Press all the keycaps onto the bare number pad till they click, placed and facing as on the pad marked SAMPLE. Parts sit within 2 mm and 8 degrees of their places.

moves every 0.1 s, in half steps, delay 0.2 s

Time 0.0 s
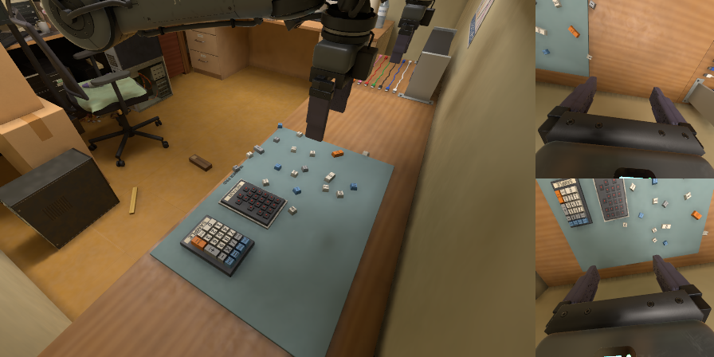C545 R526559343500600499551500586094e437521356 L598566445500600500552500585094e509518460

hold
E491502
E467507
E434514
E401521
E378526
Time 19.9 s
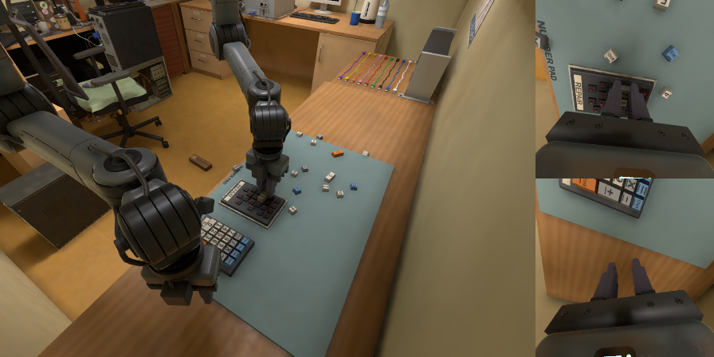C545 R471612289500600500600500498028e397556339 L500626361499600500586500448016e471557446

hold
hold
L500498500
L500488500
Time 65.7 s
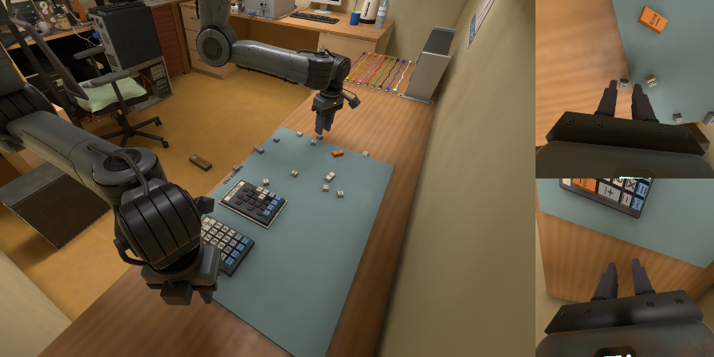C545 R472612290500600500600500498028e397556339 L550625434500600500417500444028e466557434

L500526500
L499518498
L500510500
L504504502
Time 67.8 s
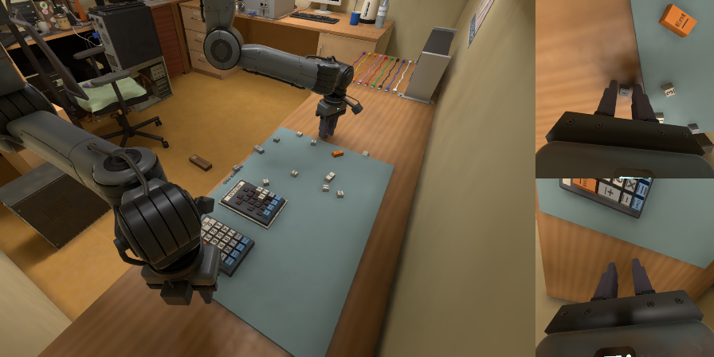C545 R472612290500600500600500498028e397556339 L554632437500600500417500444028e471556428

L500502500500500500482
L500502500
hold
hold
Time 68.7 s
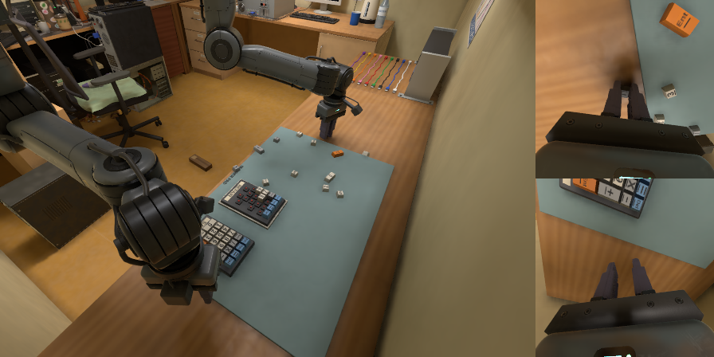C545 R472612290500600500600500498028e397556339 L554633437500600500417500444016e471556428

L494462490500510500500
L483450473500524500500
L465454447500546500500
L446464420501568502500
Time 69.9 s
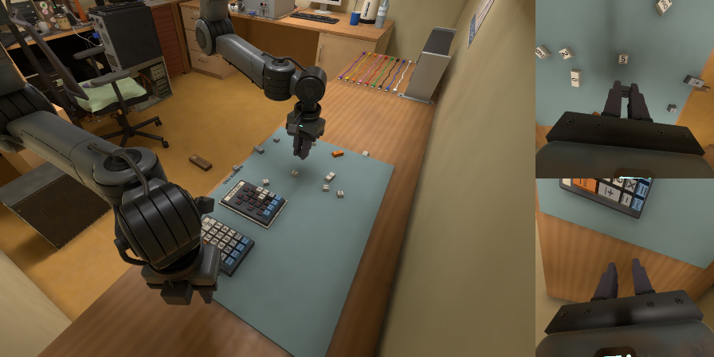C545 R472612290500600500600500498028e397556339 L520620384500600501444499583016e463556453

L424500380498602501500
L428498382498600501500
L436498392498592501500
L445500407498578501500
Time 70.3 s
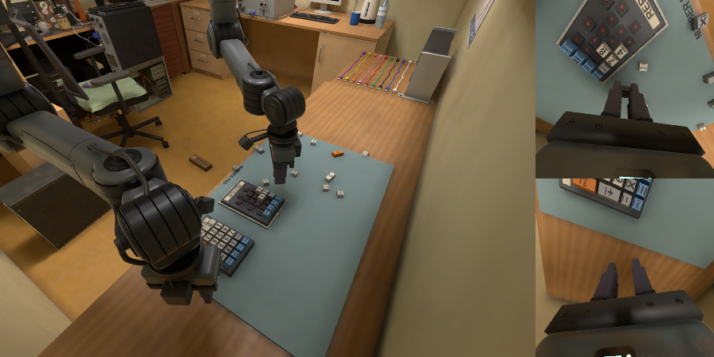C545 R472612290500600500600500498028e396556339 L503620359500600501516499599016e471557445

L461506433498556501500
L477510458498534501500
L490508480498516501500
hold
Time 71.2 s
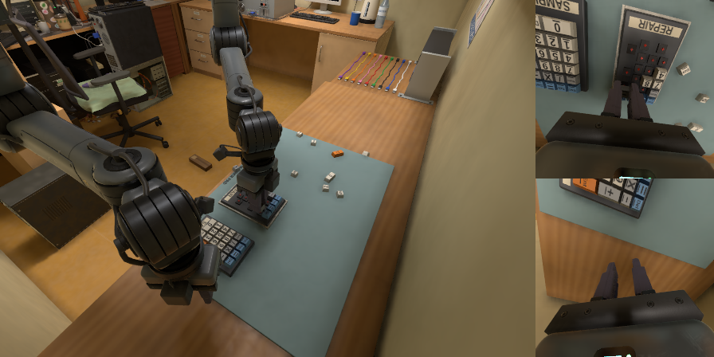C545 R472612290500600500600500498028e397556339 L495622346500600500552500586016e473557434

L500516500
L500516500
L500516500
L500518500
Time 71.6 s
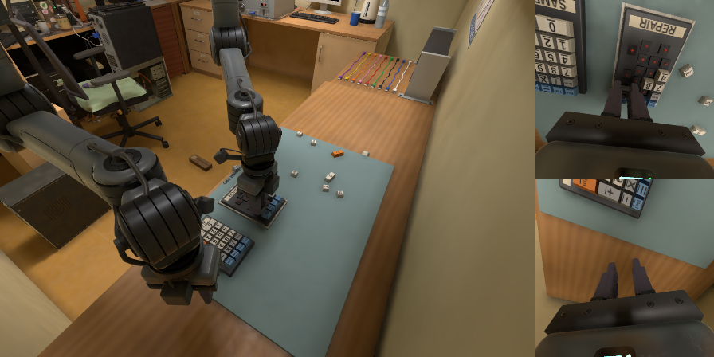C545 R472612290500600500600500498028e397556339 L495626346500600500552500586016e473557433

L500518500
L500524500
hold
hold
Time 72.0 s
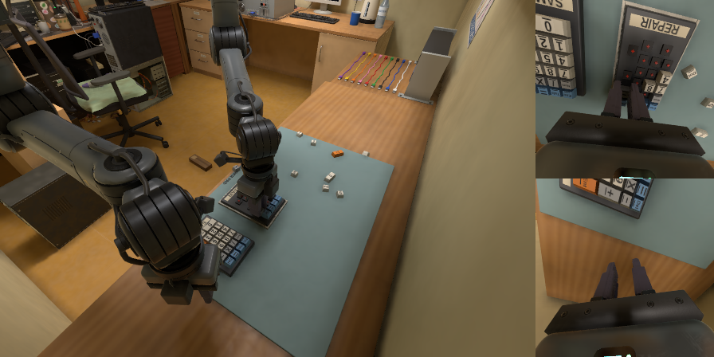C545 R472612290500600500600500498028e397556340 L495626346500600500552500586016e473557433

L501510502
L501500502500500500510
L500498500500500500506
hold
L500498500
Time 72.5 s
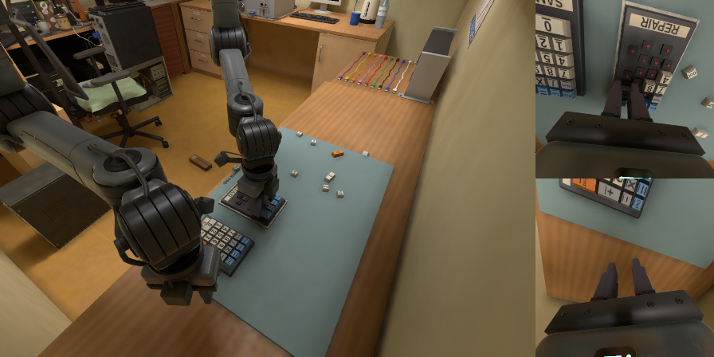C545 R471612289500600500600500498028e397556339 L495626346500600500552500586016e473557433

hold
hold
hold
hold
L500498500
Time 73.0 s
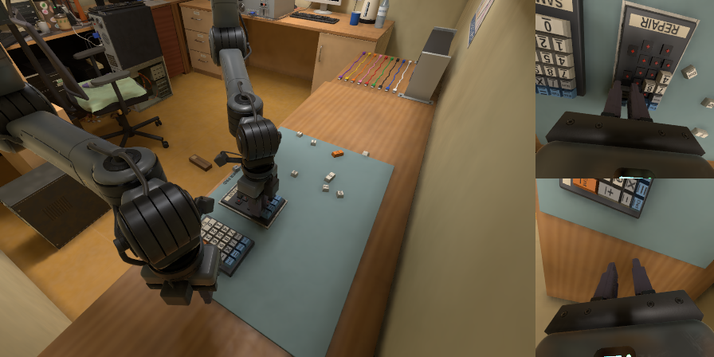C545 R472612290500600500600500498028e396556339 L495626346500600500552500586022e473557433

L500488500
L501478502
L506478513500506500500
L511482529500516500506
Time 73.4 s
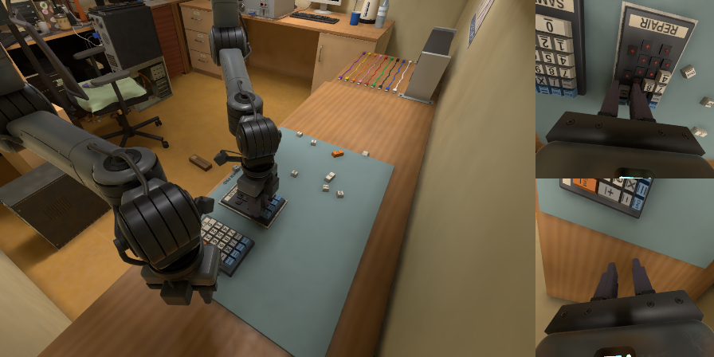C545 R472612290500600500600500498028e397556339 L495624346500600500552500586022e473557434

L521488557500530500500
L530492580500544500500
L540498600502556499500
L546500613502564499500
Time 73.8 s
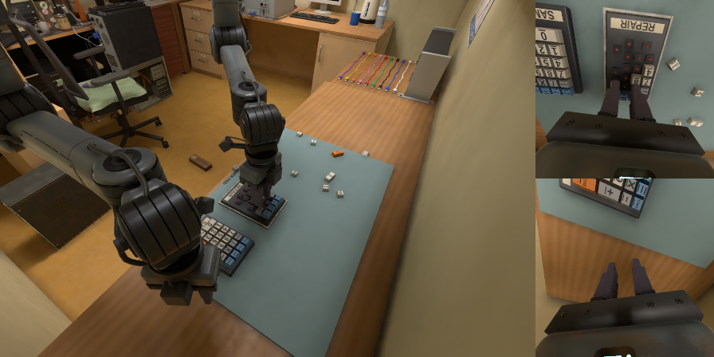C545 R472612289500600500600500498028e397556339 L500620358500600499569501572029e471557444

L546500617500566500500
L545500618501566502500
L545502615500566500500
L547502614500566500500
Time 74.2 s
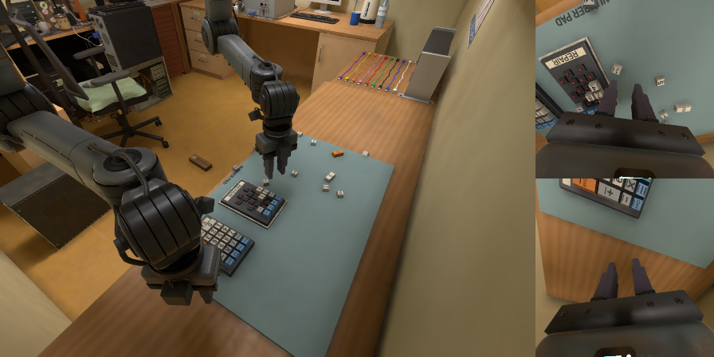C545 R472612290500600500600500498028e397556339 L508620380500600500593500537028e460554457

L549500618502566499500
L549500618502566499500
L549500618502566499500
L548502616502564499500e500506451
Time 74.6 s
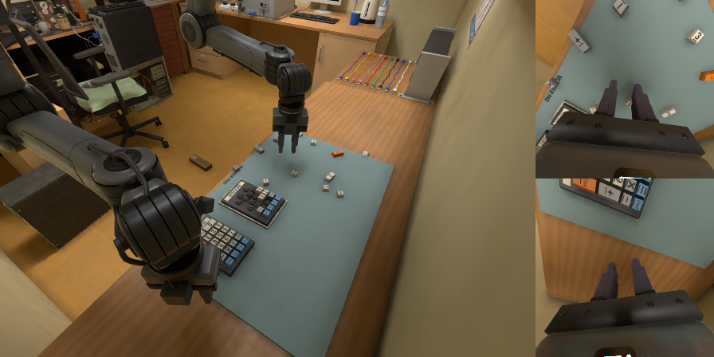C545 R472612290500600500600500498028e397556339 L520620409500600500598500481028e447552455

L543510605500558500500e524512466
L537518590500550500500e536510497
L525520564503536501500e532506525
L515518540503522501500
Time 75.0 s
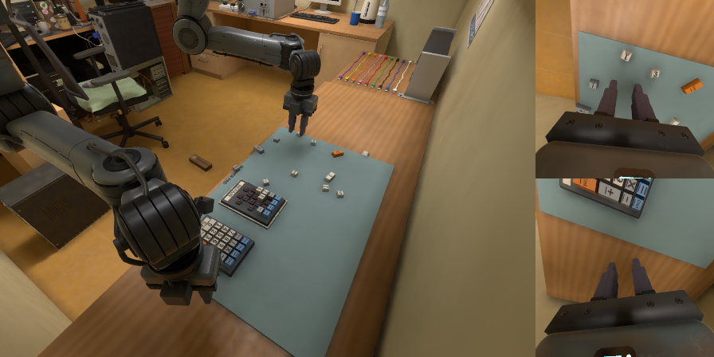C545 R472612289500600500600500498028e397556340 L529622432500600499580499440028e450554448

L508510516500510500500
L505504504
hold
hold
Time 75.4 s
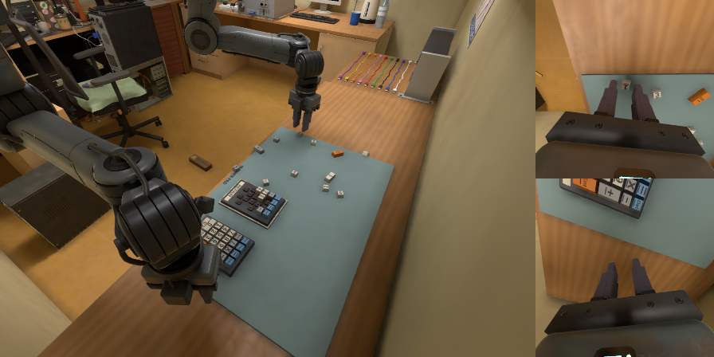C545 R472612290500600500600500498028e397556339 L531625438500600500574500432028e453554453

hold
L501508497
L501518497
L502524499500502500500
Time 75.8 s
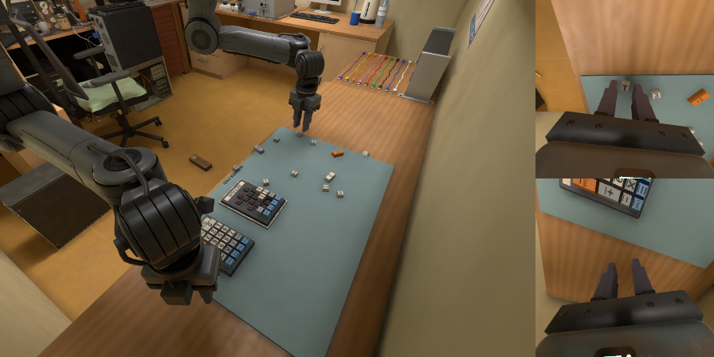C545 R472612289500600500600500498028e397556339 L531626437500600500574500433028e453554454

L500524500
L500516500
L500508500500500500482
hold
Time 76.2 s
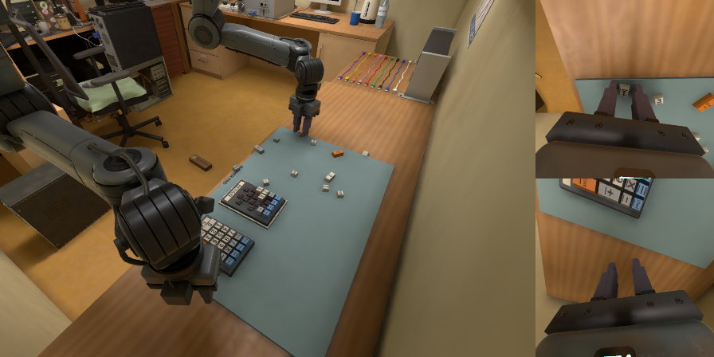C545 R472612290500600500600500498028e397556339 L531630437500600500573500432028e455553462

hold
hold
hold
hold
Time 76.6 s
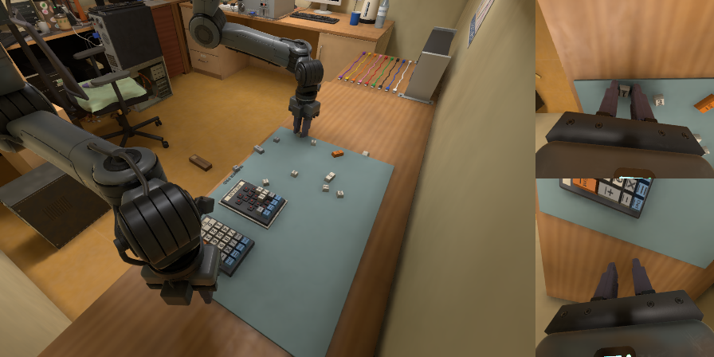C545 R472612290500600500600500498028e397556339 L531631437500600500573500432016e456552462

hold
L500492500
L499480498500498500500
L494464487500492500500
L485454472500482500500
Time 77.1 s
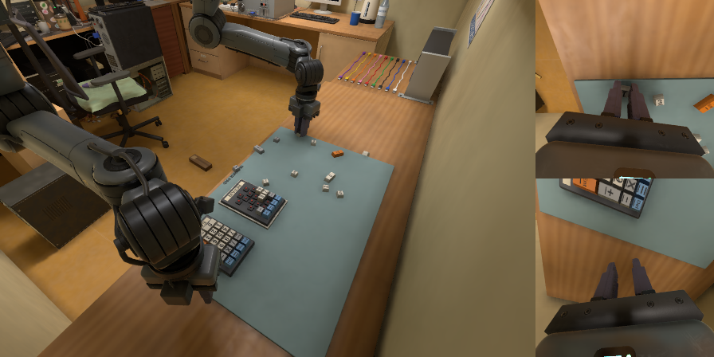C545 R472612290500600500600500498028e397556339 L531629437500600500574500432016e455553459

L470462448500464500500
L458476427500448500500
L448488412502436499500
L443496399500428500500
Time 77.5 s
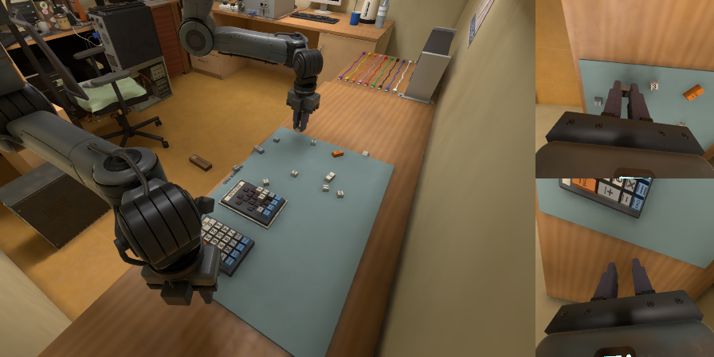C545 R472612289500600500600500498028e397556339 L527621428500600500586500449016e446553448

L438500392498422501500
L436502389497422499500
L436500392499424498500
L438500395500422500500
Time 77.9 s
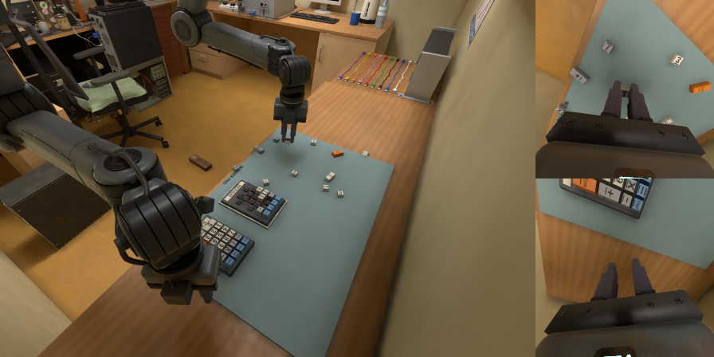C545 R471612289500600500600500498028e397556339 L512620403500600500600500509016e448550462

L438502392498422501500
L439502394498424501500
L444500405500430500500
L452502419500440500500
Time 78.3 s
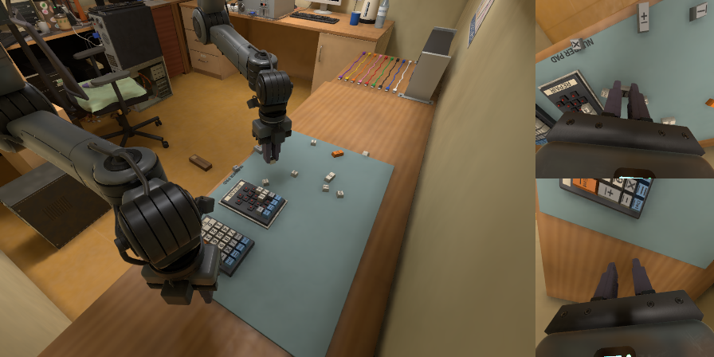C545 R472612289500600500600500498028e396556339 L499620380500600500578500563016e463554462

L467506443498458501500
L479510466498476501500
L491508485500488500500
L499502494
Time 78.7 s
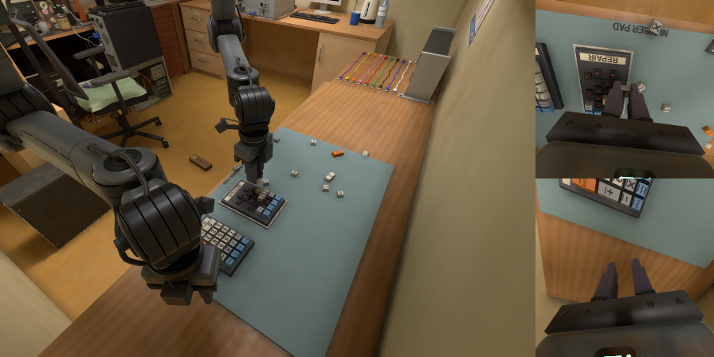C545 R472612289500600500600500498028e396556339 L491621367500600500554500584016e469556454

hold
hold
hold
hold
L501508502500500500490
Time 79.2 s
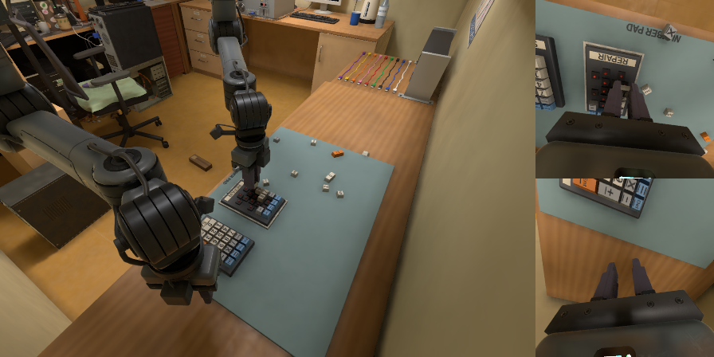C545 R472612290500600500600500498028e397556339 L490622366500600500551500586016e469556453

L499514503
L498516501
L500516500
L502516499
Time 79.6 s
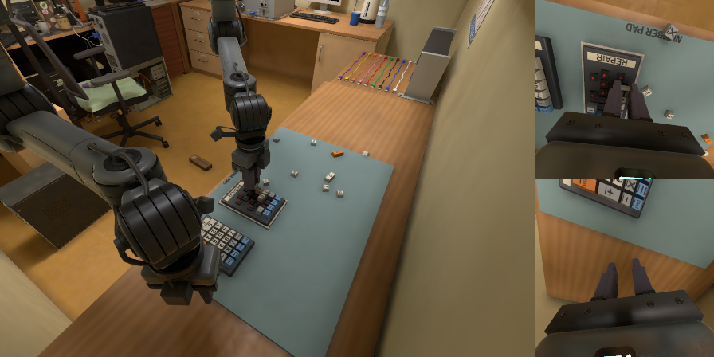C545 R472612290500600500600500498028e397556339 L490624366500600500551500586016e469556453

L500516500
L500518500
L500522500
hold
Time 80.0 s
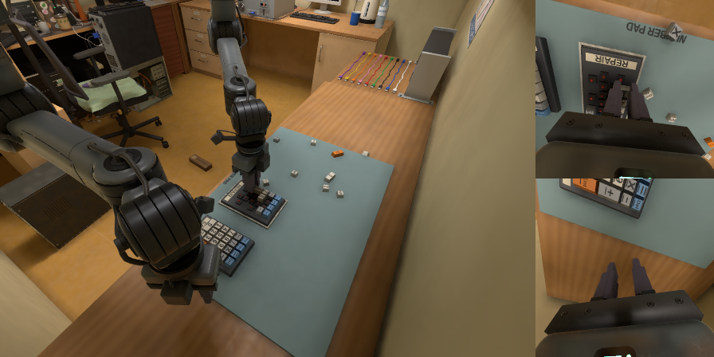C545 R472612290500600500600500498028e397556340 L491626366500600500551500586017e469556452

hold
L499510503
L499500503500502500510
L498496501500502500506
L498496501500500500500
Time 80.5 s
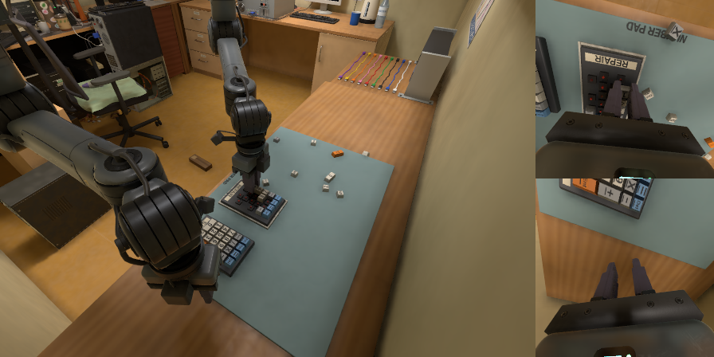C545 R472612289500600500600500498028e397556339 L491626366500600500551500586016e469556453

L500498500
hold
hold
L500498500
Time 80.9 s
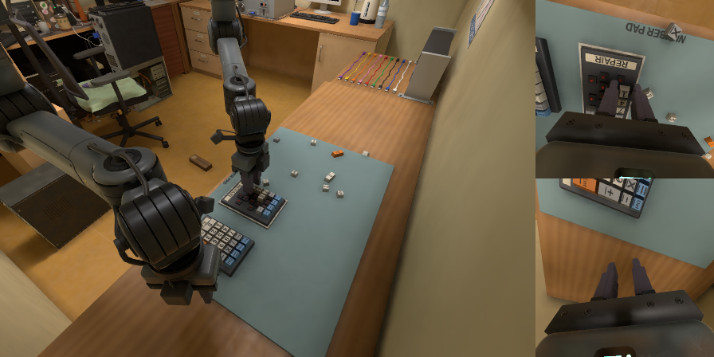C545 R472612290500600500600500498028e397556339 L490626366500600500552500586022e469556453

L500488500
L503478501
L515478505500502500500
L531482509500502500525
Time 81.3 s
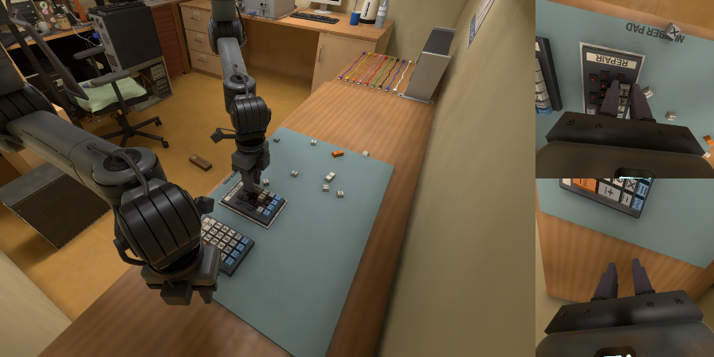C545 R472612290500600500600500498028e397556339 L491623366500600500552500586022e469556453

L560488517500506500500
L587492524500508500500
L610496531500510500500
L623498535500512500500
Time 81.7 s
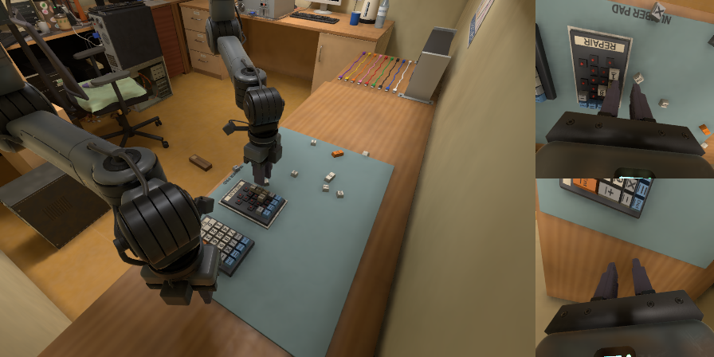C545 R471612290500600500600500498028e397556339 L503620370500600500555500583027e467556452

L628500536500512500500
L627502535502512499500
L616510532502510499500
L599518528499508498500
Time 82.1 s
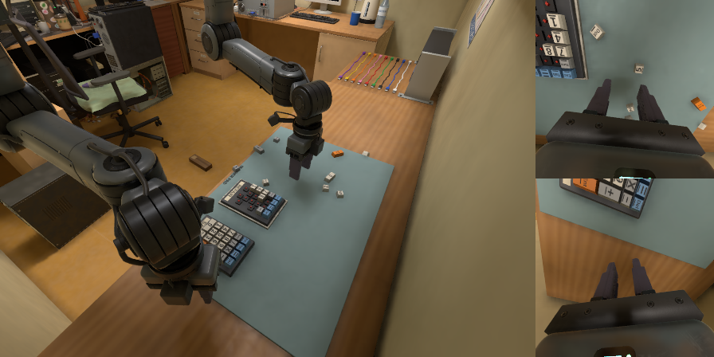C545 R471612290500600500600500498028e397556339 L531621378499600500563500578047e469557443

L569522521499506498500
L541520513502504499500
L519510505
hold
